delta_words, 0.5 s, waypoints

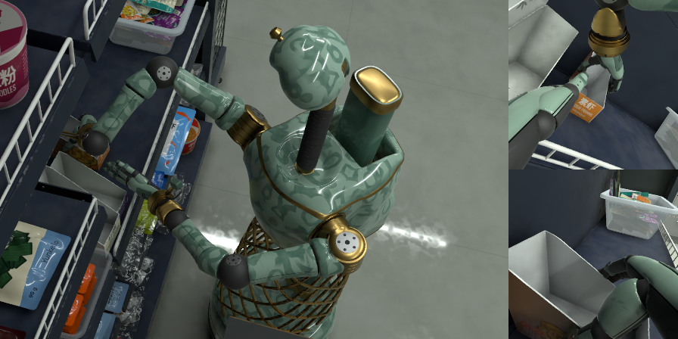R -294 1290 974, -55 82 15, 26 1 96, 69, tips 13 -2 104, 18 81 105, 3 78 105. L -118 1288 910, 1 10 99, 99 -11 0, 23, tips 46 -87 62, 22 -117 85, 3 -129 85. Camera 1358, 10 81 57, 99 -12 0

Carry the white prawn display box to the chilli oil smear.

R right 0 close 20t500515501i500491501m501497500 L open 1t500500500i501497496m500500500
